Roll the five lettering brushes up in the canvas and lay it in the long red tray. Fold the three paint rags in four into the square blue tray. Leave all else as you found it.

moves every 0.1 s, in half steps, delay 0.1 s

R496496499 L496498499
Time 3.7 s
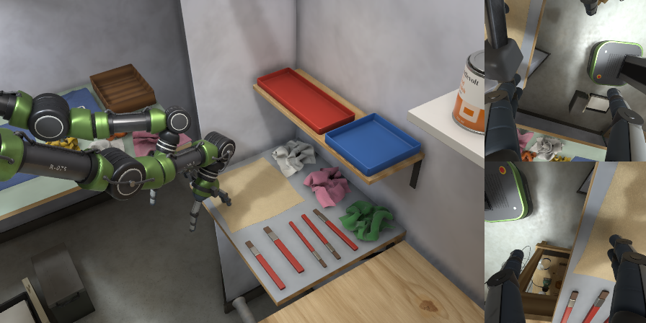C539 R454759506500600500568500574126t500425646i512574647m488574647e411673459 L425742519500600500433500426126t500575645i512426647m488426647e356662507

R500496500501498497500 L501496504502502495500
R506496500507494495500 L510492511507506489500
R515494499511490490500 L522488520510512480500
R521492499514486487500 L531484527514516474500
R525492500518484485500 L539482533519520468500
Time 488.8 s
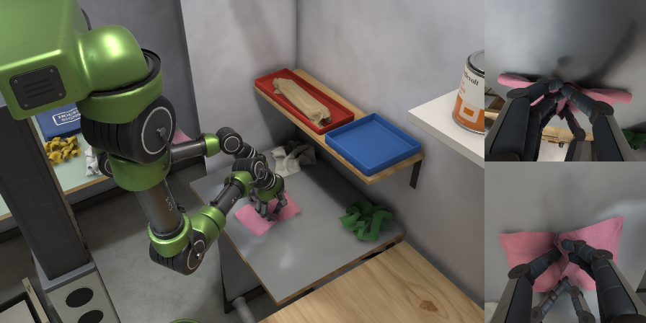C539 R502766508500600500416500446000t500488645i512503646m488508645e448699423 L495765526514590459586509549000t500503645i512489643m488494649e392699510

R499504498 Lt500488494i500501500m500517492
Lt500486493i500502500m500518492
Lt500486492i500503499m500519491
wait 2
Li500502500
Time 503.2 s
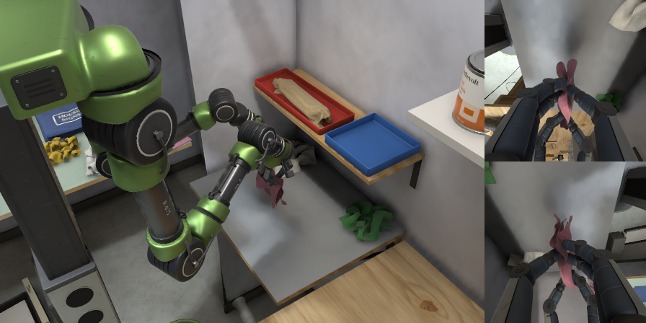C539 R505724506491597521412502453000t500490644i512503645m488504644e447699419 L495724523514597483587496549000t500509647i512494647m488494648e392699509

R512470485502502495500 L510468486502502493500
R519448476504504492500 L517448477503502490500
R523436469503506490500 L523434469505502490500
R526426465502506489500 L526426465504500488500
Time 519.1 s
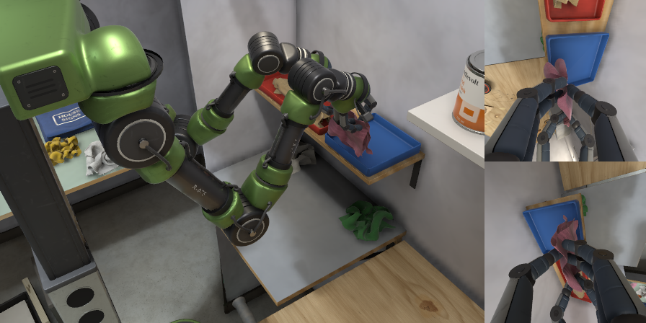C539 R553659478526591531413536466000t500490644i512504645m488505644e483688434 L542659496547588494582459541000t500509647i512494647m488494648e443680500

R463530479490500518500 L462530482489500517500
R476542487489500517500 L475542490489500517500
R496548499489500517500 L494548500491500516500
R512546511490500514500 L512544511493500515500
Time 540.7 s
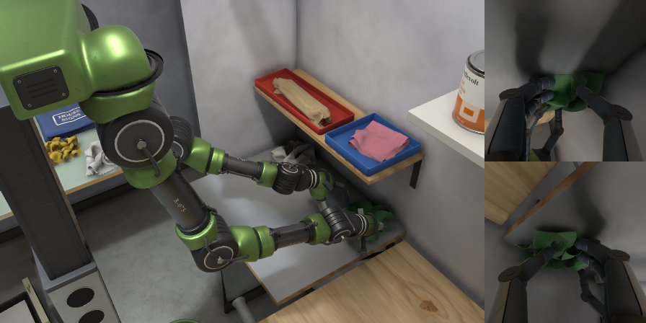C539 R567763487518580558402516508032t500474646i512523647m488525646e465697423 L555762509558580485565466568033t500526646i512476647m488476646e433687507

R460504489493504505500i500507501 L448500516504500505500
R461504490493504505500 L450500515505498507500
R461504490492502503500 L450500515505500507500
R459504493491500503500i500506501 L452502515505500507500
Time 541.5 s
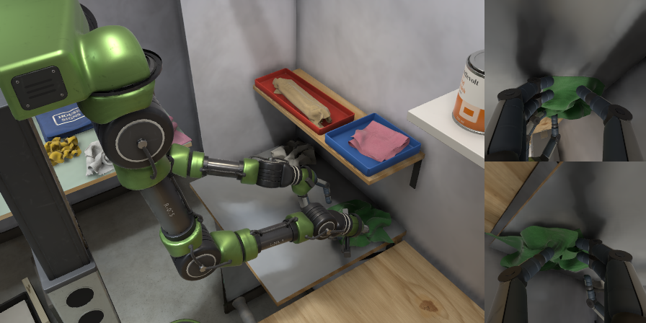C539 R556764485516585550401515506033t500474646i512524646m488525646e455699420 L540763514553584488567467567033t500526646i512475647m488476646e418694508

R458504502489494500500 L453502518505502509500
R458504502489494498500i500507502 L453502518505502509500i500497501
R458504502489494498500 L453502518505502509500
R458504500489492498500 L452502519505502509500
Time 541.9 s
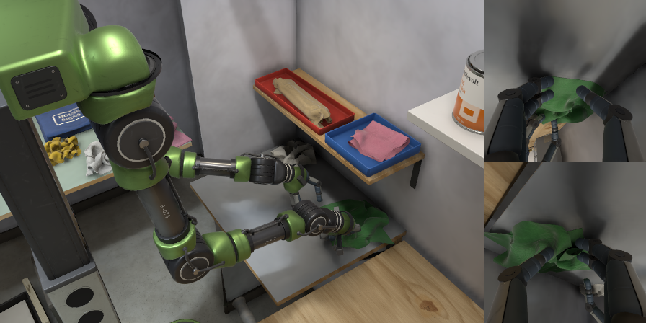C539 R551764485516588546401516503033t500474646i512523646m488525646e451699418 L534763517549587490569469565033t500526646i512475647m488476646e412696509

R458504500489492500500i500508502 L452502519505502507500i500497501
R458504500489492500500 L451502517505502507500
R460504499489492500500 L453502517505502509500
R459504497489490498500 L452502515505502509500
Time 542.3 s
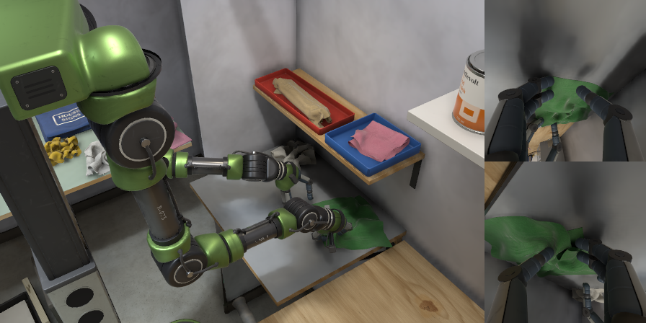C539 R545764485514590541401517498033t500474646i512524646m488525646e448699416 L527763519545589492571470564033t500526646i512475647m488476646e405698509

R459504497489490498500i500508502 L451502511505502509500i500497500
R458504496489488498500 L450502507505504509500
R458504496489488500500i500509502 L450502503506504511500
R458504496489488500500 L451502500506506511500
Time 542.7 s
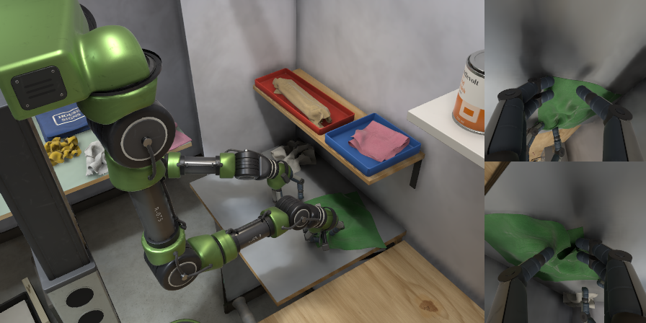C539 R539764484513592536402518491033t500474646i512524646m488525646e444700414 L520763521541591493574472562033t500526646i512475646m488476646e400699509

R460504495489488500500 L453502498506506511500i500498501
R460504495489488500500 L452502496506506511500
R460504495489488500500 L454502495506506511500
R460504495491488499500 L453502493504506511500
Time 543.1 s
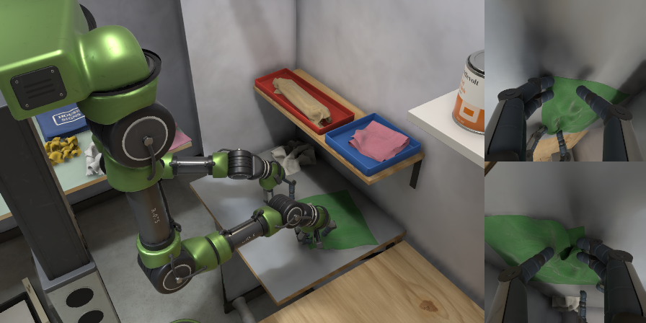C539 R533764484511594532403517483034t500474646i512525647m488525646e441700412 L512763520535594495577474558033t500526646i512476646m488476646e394699509

R462504494491488499500 L456502494503506509500
R464504494491490499500i500507502 L458502494503506509500
R469504496491490499500 L465502495505504507500
R475502496 L471500495505504507500
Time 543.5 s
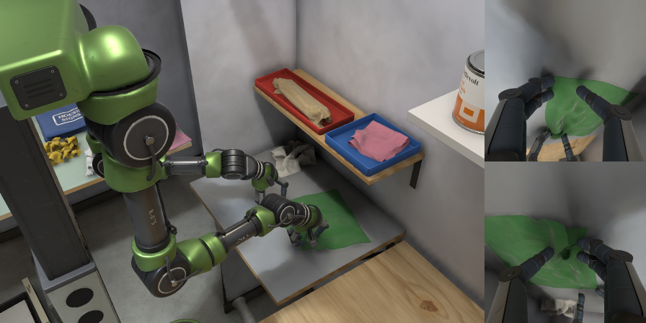C539 R528764483510596527404517476034t500474646i512526647m488525646e439699410 L505764520529596496580477555033t500526646i512476647m488476646e390700508

R484502497496496499500i500506502 L480500498
Li500496501
R493504498i500505501 L496500499
R495504498
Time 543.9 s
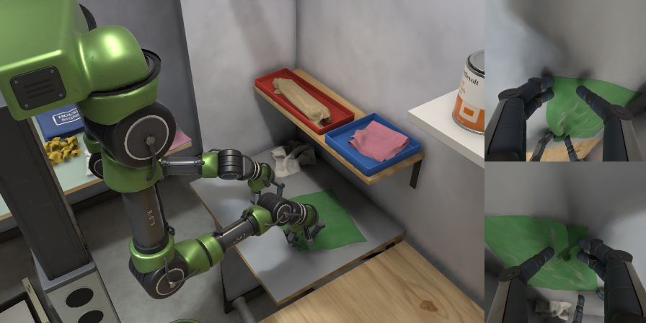C539 R526764483510596526405517475034t500474646i512526647m488525646e438699410 L503764519528596497581478554033t500526646i512475647m488476646e388700508

Ri500504501
hold
R494504494i500504501
R492504488 L497502499499500504500
R489504481498500501500i500504500 L497504499501502508500
R486504473496500501500 L497504497503502514500
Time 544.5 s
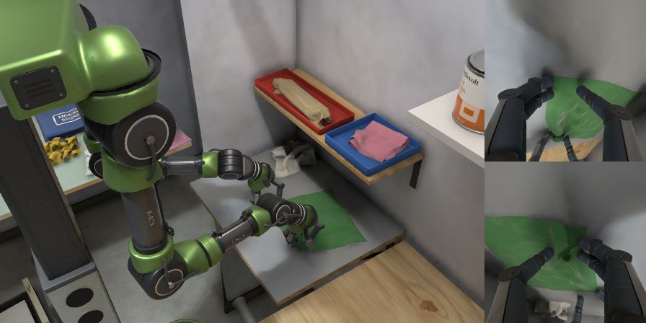C539 R526764482510596526405517475034t500474646i512525647m488525646e437699409 L503764519526597497582480554033t500526646i512476647m488476646e389700508

R483504470 L497504497503504516500
R482502468496500501500 L497504497502504518500
R478504467494500500500 L495504498502504518500
R476504468i500503501 L493502498502504518500
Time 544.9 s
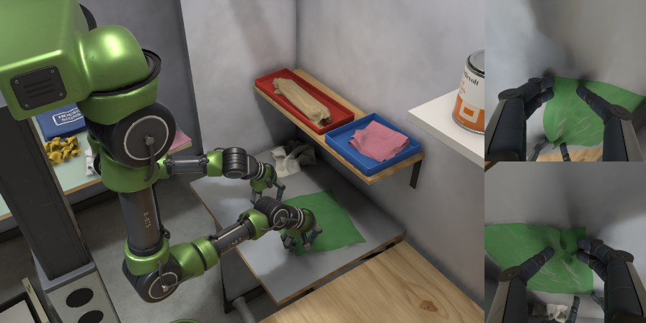C539 R523764477509597524405516475034t500474646i512526646m488525646e434699407 L502765519517599498584487552033t500526646i512476646m488476646e393699508

R473504471494500500500 L488502496502504518500
R469502473494500502500 L481502494504504518500
R469502477494500502500 L474502492503504516500
R466504480494498502500i500504502 L470502492502502512500
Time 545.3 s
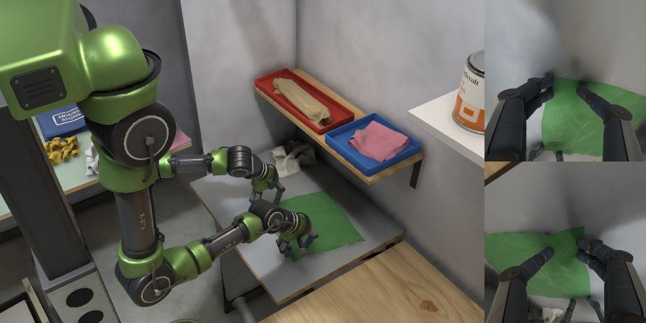C539 R519765473509598520404514474034t500474646i512525646m488525646e431698404 L499765518506600500587495550034t500526646i512474647m488476646e395699508

R464504483 L467502490501502510500
R466502487496498501500 L467500490501502508500
R468502488496500501500 L471500491500502506500i500499500
R473502490496500499500 L476502493499502504500
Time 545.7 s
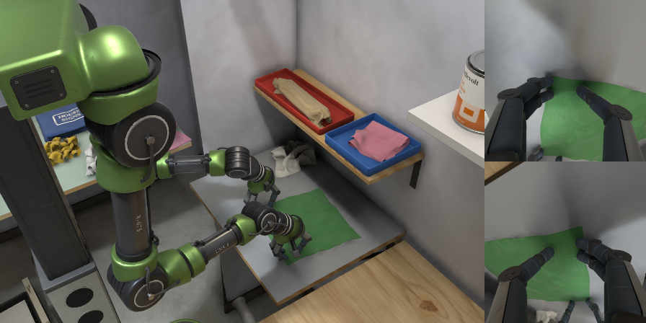C539 R514765471508598518405513473033t500474646i512524647m488525646e428698401 L495765517502600500587499549034t500526646i512473647m488476646e393699508

R480504492 L482502496i500501500
Li500502500
hold
Ri500506501
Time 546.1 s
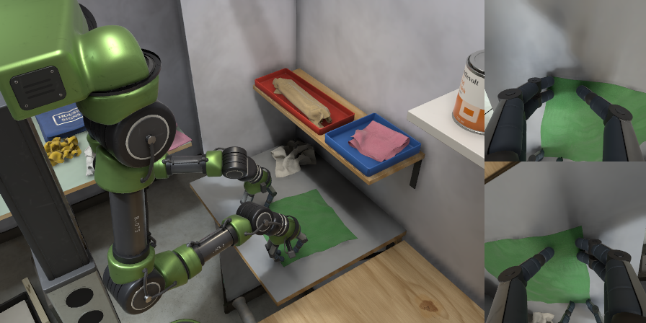C539 R512765470509598517405513473033t500474646i512524646m488525646e427697399 L493765516500600500587500549033t500526646i512476647m488476646e391699508

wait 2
Ri500507501
L498502501
R496504499
Ri500507502 L498504501
R493504498499500503500 L494504500
R487506500495500504500 L487504498501498502500t500499500
R481506500489498506500 L478504497i500499500
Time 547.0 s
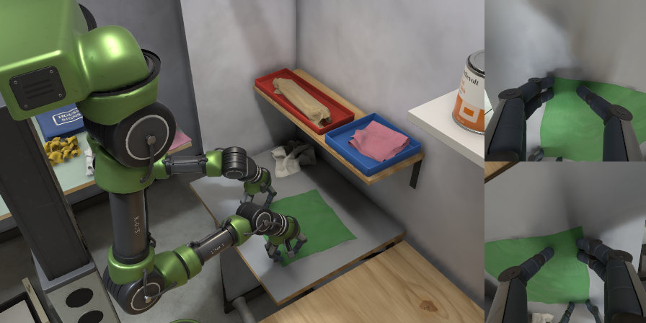C539 R512765470508598516405512473033t500474646i512524646m488525646e427697400 L492766516500600500587500549033t500526646i512476647m488476646e391699508

R475506500486498507500 L469504496499498503500
R470506500484498510500 L461506497499498503500
R466506501482498510500i500508502 L456506496497496503500
R466504499482498510500 L456506494
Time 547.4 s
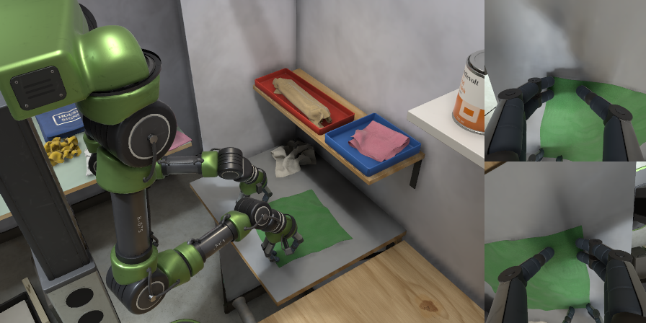C539 R508765470503600508404505471033t500474646i512524646m488525646e429698400 L488766516500600500587501550033t500525645i512475647m488476646e387700508

R465504502482496510500i500508502 L456506494498496505500
R466504499486496509500 L456506494
R464504500i500505502 L456506494499496504500
R463504498i500503501 L454506495
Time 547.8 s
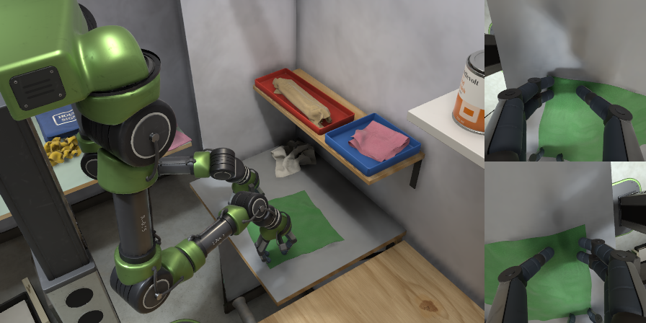C539 R503766470498600500405498469035t500474646i512529647m488525646e431698400 L482765515498600499586502551033t500525645i512475647m488476646e382699508

R461504497498496501500i500502501 L454506495499496503500
R461504497i500501501 L454506495499496503500
R461504497500496500500i500500501 L454506495
R463504496500496500500 L456506496501496502500t500500501
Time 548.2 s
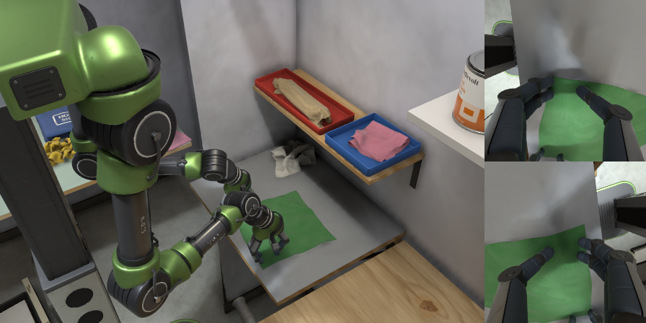C539 R497766470498600499406498467034t500474646i512527648m488525646e430697397 L475765514498600499585502553033t500525645i512475647m488476646e376699509

R463504498500496500500i500501500 L456506496501496502500
R463504498500496500500i500501500 L456506496499496503500
R461504499 L454506495499496503500
R461504497500496500500t500501500 L454506495499496503500
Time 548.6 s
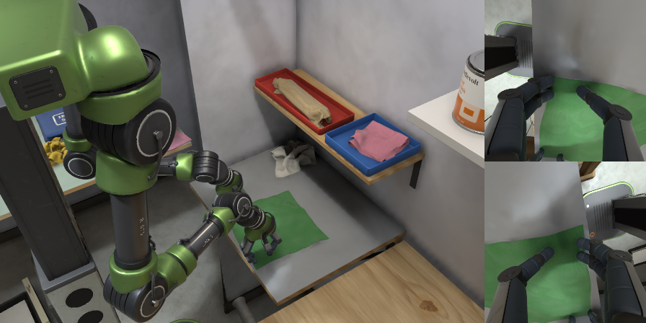C539 R492766470498600499406498465034t500474646i512525647m488525646e429696393 L469765514499600499584502555033t500526646i512475647m488476646e370698509

R461504497 L454506495499496503500
R463504496501496502500i500501500 L456506494499496503500t500500499
R465504497501496502500 L458506496499496503500
R470504498i500500499 L465504495
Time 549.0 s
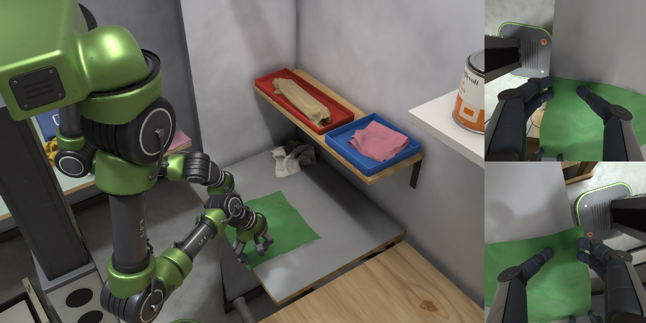C539 R486766469499600499407499463034t500474646i512526647m488525646e429695389 L463766513498600499583502556033t500526645i512475647m488476646e364697510

R474504498i500499499 L470504498t500499500
R480504498499498503500t500502500 L478504497t500500501i500501500
R487504498i500499500 Lt500496499i500504499m500503499
Lt500500501i500501500m500500501
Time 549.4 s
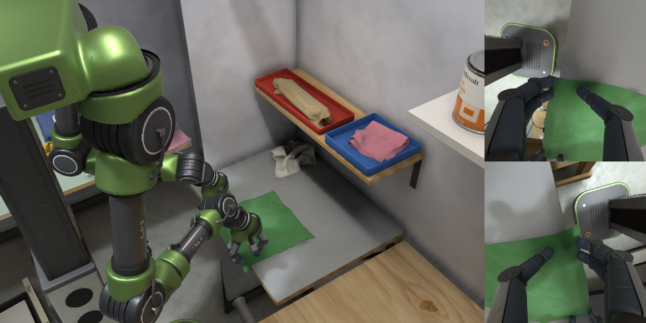C539 R483766469498600499407498462034t500474646i512525646m488525646e429695387 L459766513498600499582502557032t500525645i512476646m488476646e361696511

Li500499500m500499500
hold
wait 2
R494502496502498495500t500498499i500503500m500503500 L493504498502500495500t500505500i500497500m500497500
R490500491507496485500 L490500495509502488500t500506500
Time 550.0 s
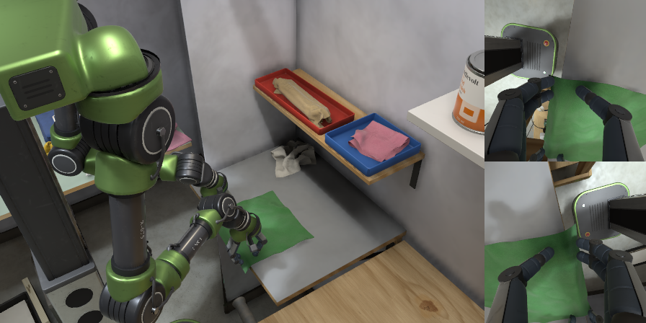C539 R483766469499600500407499462034t500474645i512525646m488525646e429695387 L459765513499600499582502557033t500525645i512475646m488475646e360696511

R487496486512492475500t500497500 L484498491514504478500t500507500
R484490484517490469500 L483492487518506473500t500505501
R483486481518488466500 L480490486519508468500t500500501i500499500
R483488481519488464500 L480488486520508467500t500498500
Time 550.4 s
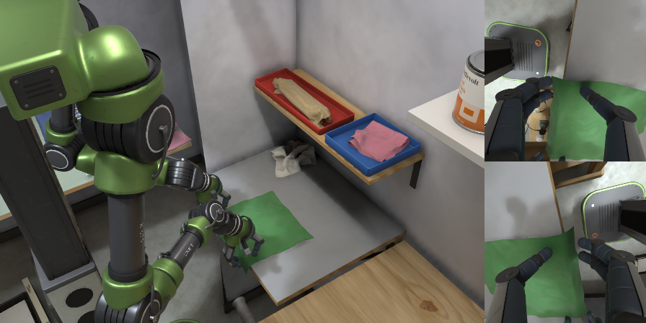C539 R481765467514599507410515459039t500471645i512527646m488527646e430691377 L456765511511599508583486554042t500531646i512473646m488473646e353693516

R483494483521490463500 L481494488520506466500
R486502484520492461500 L483498489522506465500
R487508488523496462500 L484504491522504465500
R490510489523498462500 L487506492522502465500
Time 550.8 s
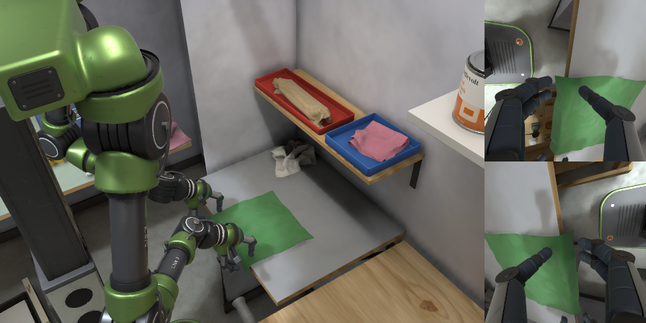C539 R479764464533592519418538457039t500471645i512527646m488527646e438687367 L454764510530593519580465549040t500529645i512472646m488472646e350690526

R490512489525500462500 L488508491520500466500
R490512489524500460500 L489508493519500464500
R490512489524500460500 L489508493519500464500
R490512491523500462500 L489508493522500465500
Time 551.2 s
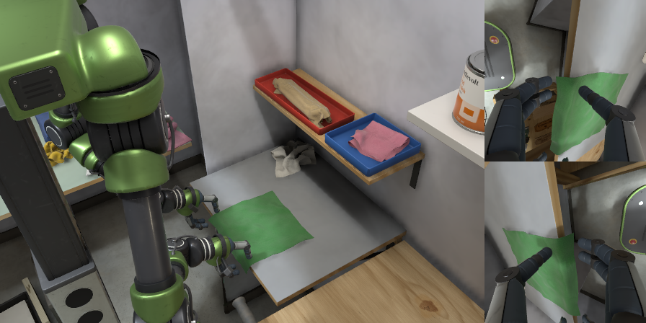C539 R478766463552580530429560464039t500471645i512527646m488527646e454687368 L452765509548583529571444543040t500529645i512472646m488472646e355690536

R493516492523500462500 L489508493522500465500
R494520494523500462500 L488510491522500465500
R496526495522500460500 L492512494520500466500
R497526499521500463500 L494514496520500466500
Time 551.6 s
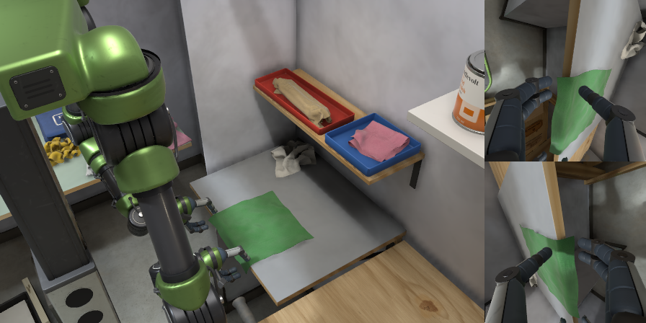C539 R477769462567563540443578473039t500471645i512527646m488527646e463691379 L451766508563568538558427536040t500529645i512472646m488472646e365692539

R506522506517500471500 L497516499520500466500
R517514511512500481500 L500516500520500467500
R524506515 L508512504515500476500
R529498515 L518506509
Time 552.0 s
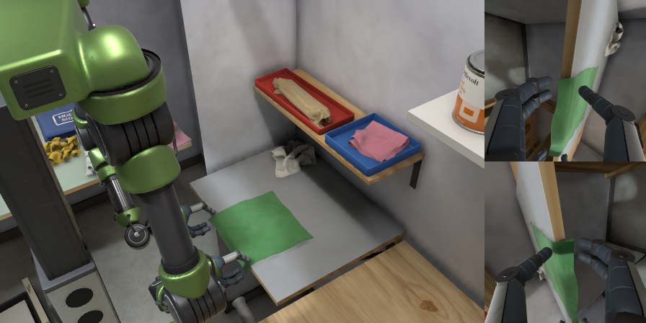C539 R480771463575550545455587479039t500471645i512527646m488527646e459694386 L451768508574551544544414527040t500529645i512472646m488472646e373695533

R523486511 L524500513
R515474507 L524492515
R506468504 L517484511
R501466502 L509476507
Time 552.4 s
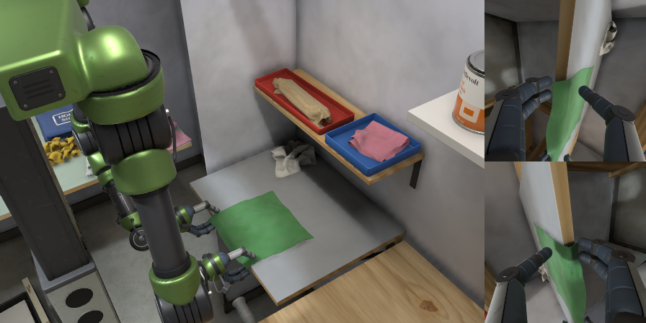C539 R483768465575550545455587479039t500471645i512527646m488527646e456693382 L456767510574549545542413526040t500529645i512472646m488472646e370695531

R500470500 L503476503
R500476500 L501480502
L500488500
hold
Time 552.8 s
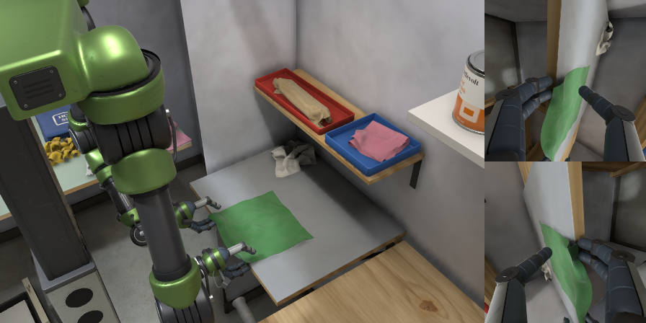C539 R483764465575550545455587479039t500471645i512527646m488527646e457692379 L456764511574549545542413526040t500529645i512472646m488472646e368695532

hold
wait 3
L499500498
hold
hold
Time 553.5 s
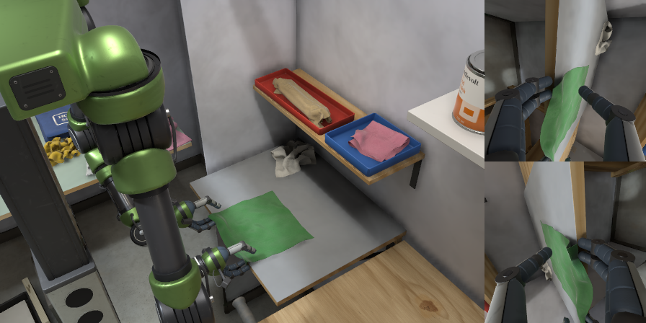C539 R483764465575549545455587479039t500471645i512527646m488527646e457692379 L456764511574549545542413526040t500529645i512472646m488472646e368695532

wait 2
R497500499t500499500i500501500m500501500 Lt500499500i500501500
R494500496499500498500t500495500i500506500m500506500 Lt500495500i500505500m500505500
R487504492t500495500
R479506488m500504500 Lt500495500i500505500
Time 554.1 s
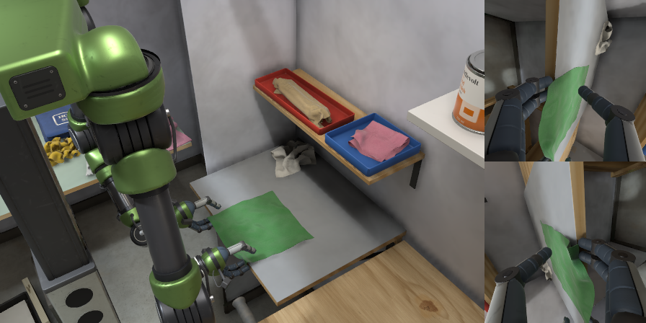C539 R482764465575549545455587479045t500469645i512530647m488530646e458692380 L456764510574549545542413526035t500527645i512475646m488475646e368695532

R474510486 Lt500495500i500505500m500504500
R476516485 Lt500495500i500505500m500504500
R481522488501500497500 Lt500495500i500505500m500504500
R487526492 Lt500495500i500505500m500504500
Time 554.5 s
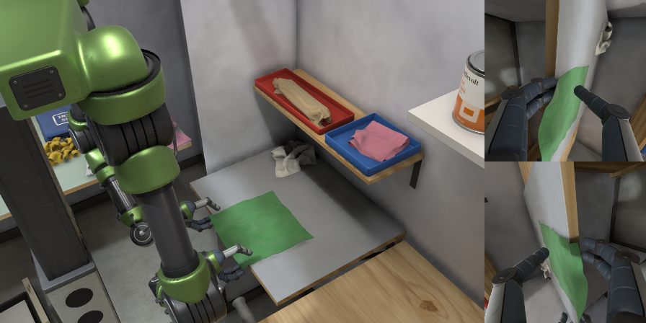C539 R479766463575549545456587479050t500466645i512533646m488533646e463693384 L456764510574549545542413526024t500521645i512480647m488479646e369695532

R492528496 L500500500t500495500i500505500m500505500
R497526499 Lt500495500i500506500m500505500
R500520500 Lt500495500i500507499m500506500
R500512500 Lt500495500i500508499m500506499
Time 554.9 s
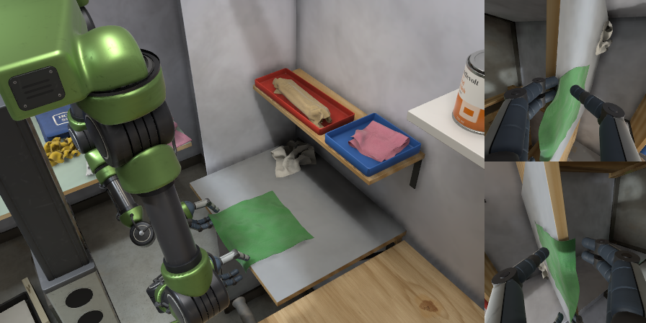C539 R478770462576548545457588480050t500466645i512533646m488533646e461694388 L456764510574550545542413526017t500515645i512481648m488481647e369695533

R500506500 Lt500495500i500508499m500507499
Lt500495500i500508499m500508499
L503500501501500497500t500495500i500509498
Lt500495500i500510498m500508499
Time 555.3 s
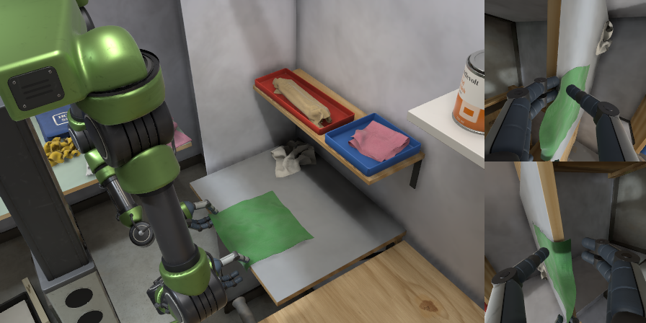C539 R478771462576548545457588480050t500466645i512533646m488533646e461694389 L455764510574550545542413526009t500509646i512483648m488483648e369695533

Lt500495500m500509499
L505498502t500495500i500510498
Li500510498m500510498
Li500510498m500511498
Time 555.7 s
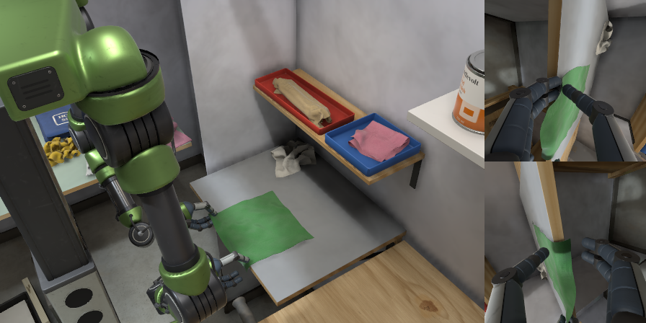C539 R477771462576548545457588480050t500466645i512533646m488533646e461694389 L455764510575549545542413526001t500503646i512485649m488484649e369695533

Li500511498
R505502502 Lm500512498
Li500512497m500513497
Li500513497m500514497
R503502501 Li500511498
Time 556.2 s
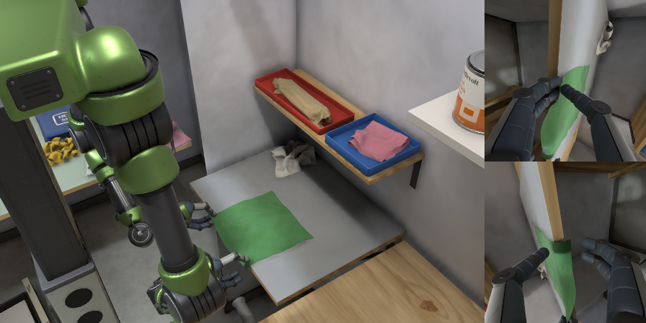C539 R478771462576548545457588480050t500466645i512533646m488533646e461694389 L455764510575550545542413526000t500502646i512490649m488484650e369695533

Li500507497m500515496
Lt500494497i500508496m500514494
Lt500488494i500513494m500519492
Lt500483491i500517492m500523490
Lt500483490i500518491m500524490
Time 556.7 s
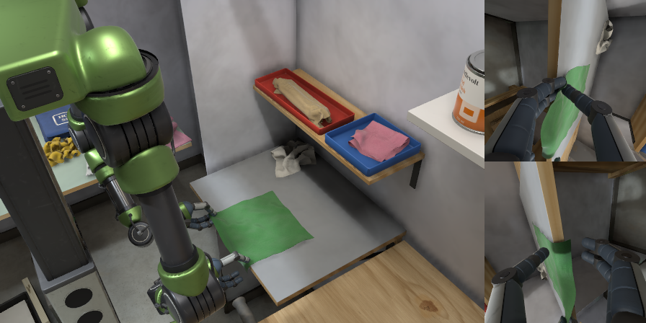C539 R478772462576548545457588480050t500466645i512533646m488533646e461694389 L455764510575550544543413526000t500501645i512492649m488485650e369695533

Lt500485491
Lt500486492
L508494504
L508490504
L508484504
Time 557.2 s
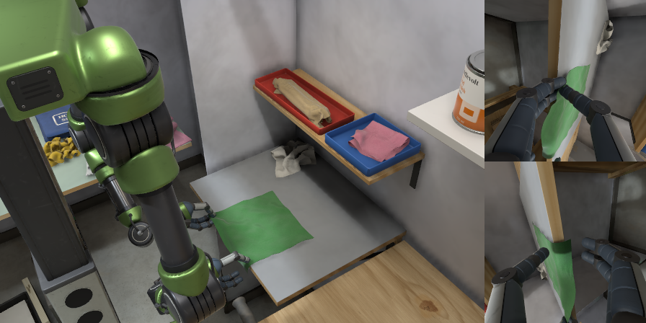C539 R478772462576548545457588480050t500466645i512533646m488533646e461694389 L456764510575549545542413526000t500500644i512492648m488491648e369694533

L503484503501498497500
L498486501
L496490499503500497500
hold
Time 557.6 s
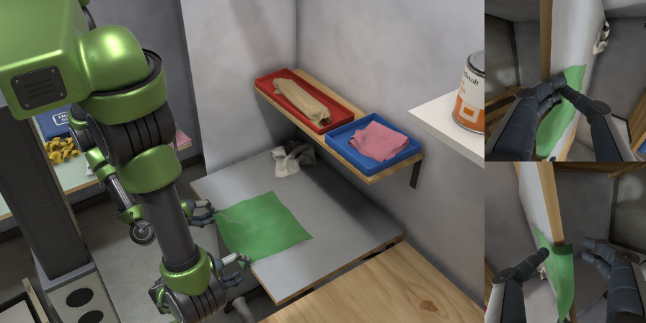C539 R478772462575548545456588480050t500466645i512533646m488533646e461694389 L456762510575548545541412525000t500500644i512492648m488491648e368694534

hold
hold
L500500500
R498502501
R489506500501500497500
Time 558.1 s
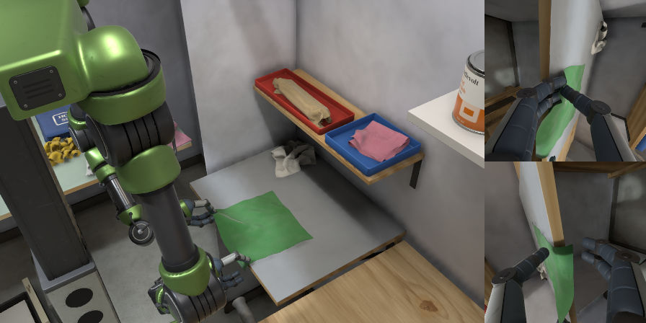C539 R478772462575548545456588480050t500466645i512533646m488533646e461694389 L456762510575547546541412525000t500500644i512492648m488491648e368694533

R480512498504500494500
R474516498507500489500
R474518498507500489500
R480512498506500492500
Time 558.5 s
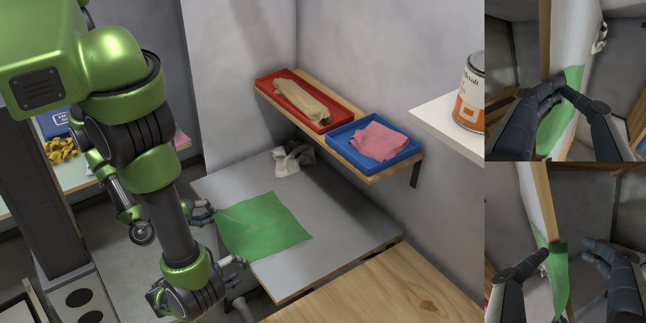C539 R475774462578542547461590483050t500466645i512533646m488533646e459696395 L456762510575547546541412525000t500500644i512492648m488491648e368694533

hold
hold
hold
hold
